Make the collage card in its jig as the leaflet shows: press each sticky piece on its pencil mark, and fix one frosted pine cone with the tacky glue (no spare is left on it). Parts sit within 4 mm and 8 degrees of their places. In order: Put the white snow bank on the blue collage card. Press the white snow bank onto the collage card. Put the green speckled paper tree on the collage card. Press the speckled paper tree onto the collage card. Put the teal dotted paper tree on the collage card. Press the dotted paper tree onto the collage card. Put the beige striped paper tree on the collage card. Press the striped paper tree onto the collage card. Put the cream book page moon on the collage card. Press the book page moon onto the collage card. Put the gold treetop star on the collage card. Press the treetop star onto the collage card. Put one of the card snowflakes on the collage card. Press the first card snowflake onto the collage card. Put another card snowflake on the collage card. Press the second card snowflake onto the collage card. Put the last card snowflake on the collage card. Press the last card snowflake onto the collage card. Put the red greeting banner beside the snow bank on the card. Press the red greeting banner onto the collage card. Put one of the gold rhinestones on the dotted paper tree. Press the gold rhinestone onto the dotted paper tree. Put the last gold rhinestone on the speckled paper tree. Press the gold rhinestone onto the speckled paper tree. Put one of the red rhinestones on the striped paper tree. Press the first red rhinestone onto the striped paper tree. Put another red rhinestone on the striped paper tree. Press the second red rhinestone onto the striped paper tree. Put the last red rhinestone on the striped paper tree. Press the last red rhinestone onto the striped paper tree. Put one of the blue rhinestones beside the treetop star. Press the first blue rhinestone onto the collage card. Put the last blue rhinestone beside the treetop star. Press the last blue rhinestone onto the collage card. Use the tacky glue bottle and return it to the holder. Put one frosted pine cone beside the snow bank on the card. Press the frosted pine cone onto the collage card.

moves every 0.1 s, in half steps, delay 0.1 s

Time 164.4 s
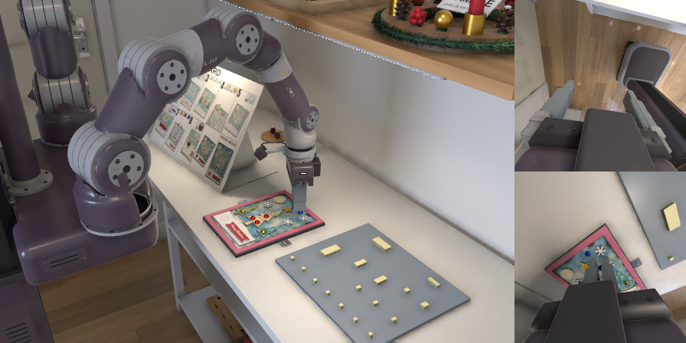C529 R522670510500600499507499400011e487562480 L371655581500600500549500413094e380534553

R496510560
R498514533
R500510512
hold
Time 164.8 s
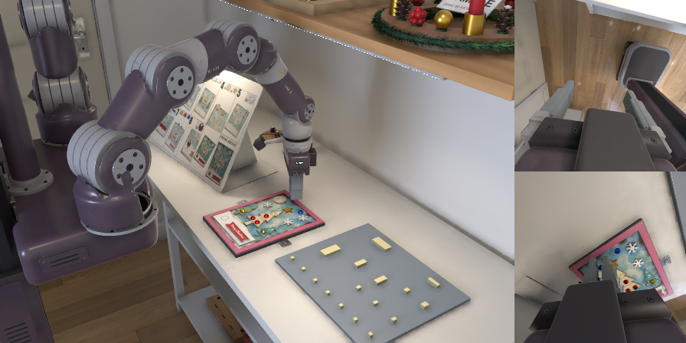C529 R521673523500600499507499400011e486569487 L371655581500600500549500413094e380534553

hold
hold
R499508497
R499516497
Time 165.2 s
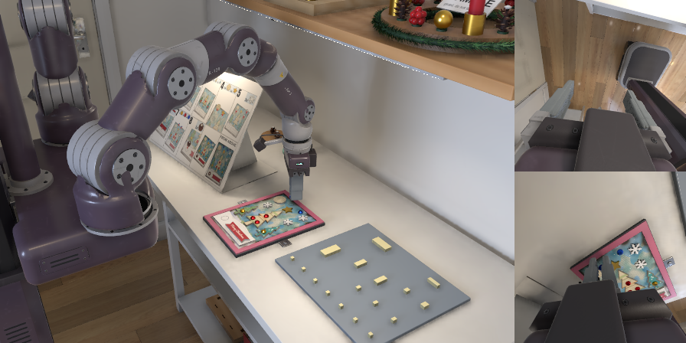C529 R522673524500600500507500400011e486569488 L371655581500600500549500413094e380534553

R501518498
R501516498
R499510497
R499506497
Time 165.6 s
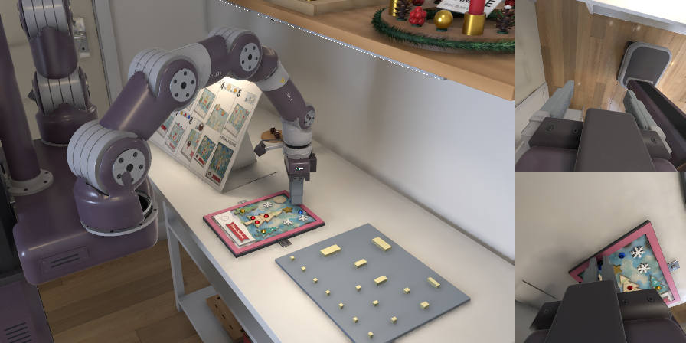C529 R522677524500600500507500400011e487572488 L371655581500600500549500413094e380534553

hold
R498500499500500500510
R498498499500500500504
hold
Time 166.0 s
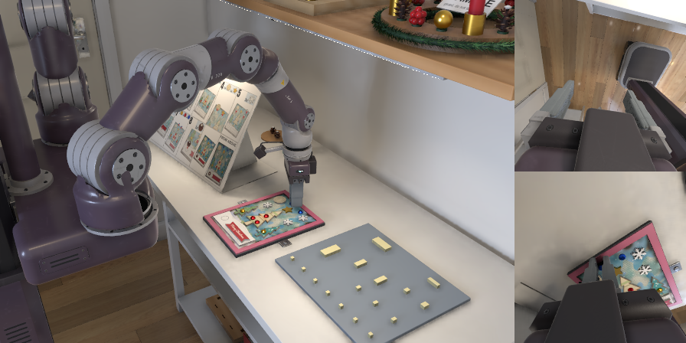C529 R522678524500600500507500400021e487573488 L371655581500600500549500413094e380534553

R499492497
R499486497
R501486498
hold
